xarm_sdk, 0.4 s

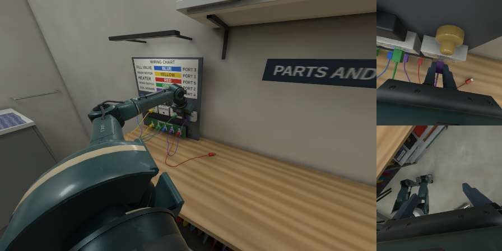R 269 -375 303, 0 0 -100, 0 -100 0, 110. L 435 648 178, 42 24 -87, 49 -87 -1, 17. Base. Head 57 29. Camera 77 76 501, 47 74 -48, 84 -54 0
right.set_servo_cartesian([269.4, -375.5, 303.2, -180.0, -0.1, 0.0])
right.set_gripper_position(850)
left.set_servo_cartesian([434.5, 648.2, 178.0, -179.5, -29.0, 28.9])
left.set_gripper_position(129)
base.move(0.0, 0.0, 0.0)
head.move(57.3, 28.7)

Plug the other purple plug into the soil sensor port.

right.set_servo_cartesian([270.5, -374.9, 303.1, -180.0, 0.0, 0.0])
left.set_servo_cartesian([451.3, 656.8, 178.2, -179.5, -29.6, 28.8])
left.set_gripper_position(0)
base.move(-0.3, -0.2, 0.0)
